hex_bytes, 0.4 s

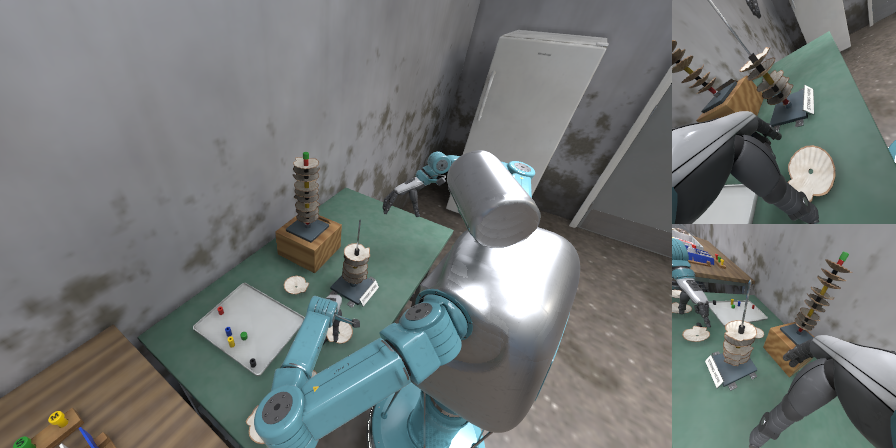R 271 663 938, -5 95 -30, -99 0 14, 96, tips 15 -13 123, 24 106 124, 7 106 125. L 34 846 584, 13 99 1, -6 1 -100, 72, tips 15 13 123, 15 -106 124, 6 -44 74. Base. Camera 930, 2 61 79, 100 -4 0

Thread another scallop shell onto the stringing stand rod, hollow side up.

8008008008008008000008008008008008008008008008007F38708738008008003F7800800800800800800800800800800800800
